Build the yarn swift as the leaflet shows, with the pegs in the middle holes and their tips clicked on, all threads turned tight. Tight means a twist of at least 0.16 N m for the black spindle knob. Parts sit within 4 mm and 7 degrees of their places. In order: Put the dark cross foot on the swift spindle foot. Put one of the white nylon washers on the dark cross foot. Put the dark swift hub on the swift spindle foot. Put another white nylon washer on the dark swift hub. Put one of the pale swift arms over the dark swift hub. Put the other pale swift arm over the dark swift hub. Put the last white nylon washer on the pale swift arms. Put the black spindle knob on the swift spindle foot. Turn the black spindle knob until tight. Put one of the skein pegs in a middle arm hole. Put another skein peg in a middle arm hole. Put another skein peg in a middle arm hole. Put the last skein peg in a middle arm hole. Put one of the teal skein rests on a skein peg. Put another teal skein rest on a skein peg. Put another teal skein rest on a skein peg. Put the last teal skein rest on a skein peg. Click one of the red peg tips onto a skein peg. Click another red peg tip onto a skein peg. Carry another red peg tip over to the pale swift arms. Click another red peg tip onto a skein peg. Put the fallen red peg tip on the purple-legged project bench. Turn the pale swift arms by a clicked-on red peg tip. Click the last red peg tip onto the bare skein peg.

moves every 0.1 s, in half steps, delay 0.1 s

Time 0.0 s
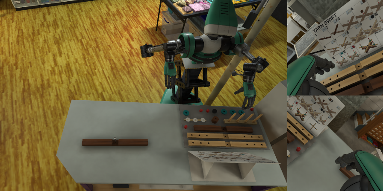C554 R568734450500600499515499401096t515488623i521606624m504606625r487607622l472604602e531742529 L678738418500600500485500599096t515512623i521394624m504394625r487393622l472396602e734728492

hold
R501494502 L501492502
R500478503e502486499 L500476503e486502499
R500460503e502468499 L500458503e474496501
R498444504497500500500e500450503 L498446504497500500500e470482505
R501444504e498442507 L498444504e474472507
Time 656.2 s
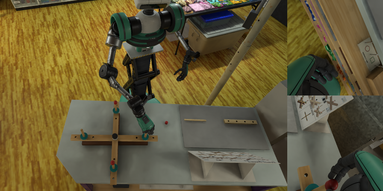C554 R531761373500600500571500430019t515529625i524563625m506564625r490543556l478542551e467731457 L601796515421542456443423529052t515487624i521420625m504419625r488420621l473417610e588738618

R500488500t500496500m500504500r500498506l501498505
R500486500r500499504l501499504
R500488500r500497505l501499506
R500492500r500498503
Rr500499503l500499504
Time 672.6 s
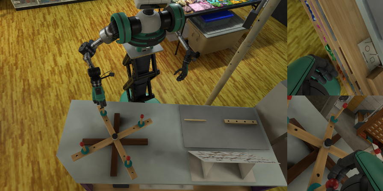C554 R462761418500600499532499405013t516532624i525560625m506561625r490543556l478541551e422737516 L601796515421542456443423529052t515487624i521420625m504419625r488420621l473417610e588738618

R573500510502472499500t502522492i497487495
R561500505502476499500
R543500500500482500500e493490474
R528500499499488498500e494490481
Re498496491
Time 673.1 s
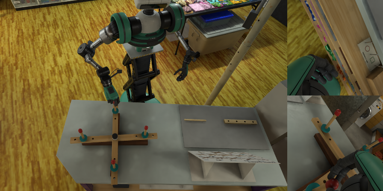C554 R480762421499600500554500416013t515532624i525560625m506561625r490543556l478541551e421735509 L601796515421542456443423529052t515487624i521420625m504419625r488420621l473417610e587738618

hold
hold
R498498501t501517495i498490497m500492497
R498498501t500506498i499497499m500497499
R498498501t500499500i500501500m500501500
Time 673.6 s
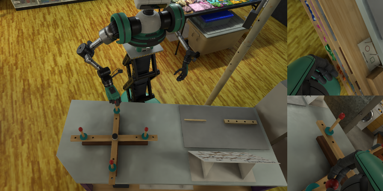C554 R480761422500600499555499417014t515532624i525560625m506561625r490543556l478541551e421735509 L601796515421542456443423529052t515487624i521420625m504419625r488420621l473417610e587738618

Ri500502500m500501500
Rt500499500i500502500m500502500
R500498500t500498500i500502500m500502500
R500494500t500495500i500507500m500506500r500499501l500499501
R500488500t500494500i499507500m500507500r500499502l501498503
R500486500t500496500m500504500r500498506l501498505
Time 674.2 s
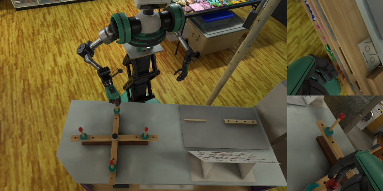C554 R480761422500600500555499417024t515527624i525566625m506567625r490542556l478541551e421735509 L601796515421542456443423529052t515487624i521420625m504419625r488420621l473417610e588738618

R500486500r500499504
R500490500r501498504
Rr500498503l500500502
Rr500499503
Rl500500502
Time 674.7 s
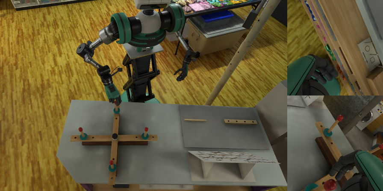C554 R480758422500600500555499417030t515524624i524569625m506569625r490539563l478539557e420734508 L601796515421542456443423529052t515487624i521420625m504419625r488420621l473417610e588738618

R500496500t500497500i500503500m500503500r500500502
R500478500t500491500i500509500m500509500r500500502l501500502
R497458500t500490500i500509500m500510500
R480442496i500507500r500501501
R459438493
R438450490
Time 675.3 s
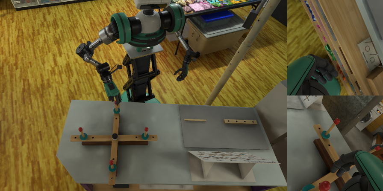C554 R478749421500600499555499417049t515515624i524579625m506579625r490540566l479539559e419733506 L601796515421542456443423529052t515487624i521420625m504419625r488420621l473417610e588738618

R424468489
R419478489
R424480489
R442486492
R461490495501500502500
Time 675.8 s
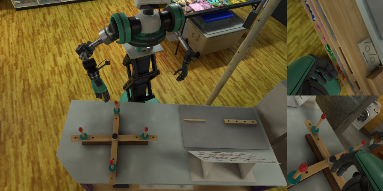C554 R459742419501600499555499417050t515514624i524579625m506580625r490540566l479539559e419733507 L600796515421542456443423529052t515487624i521420625m504419625r488420621l473417610e588738618

R482494497
hold
R500500500
hold
hold
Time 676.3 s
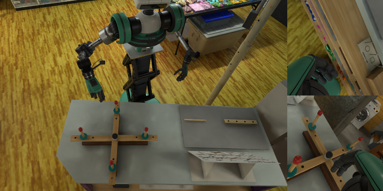C554 R456741418500600500555500417050t515514624i524579625m506580625r490540566l479539559e419732507 L601796515421542456443423529052t515487624i521420625m504419625r488420621l473417610e588738618

hold
hold
hold
hold
hold
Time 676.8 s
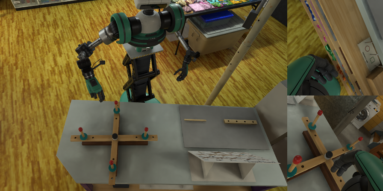C554 R456741418500600500555500417050t515514624i524579625m506580625r490540566l479539559e419732507 L601796515421542456443423529052t515487624i521420625m504419625r488420621l473417610e588738618

done
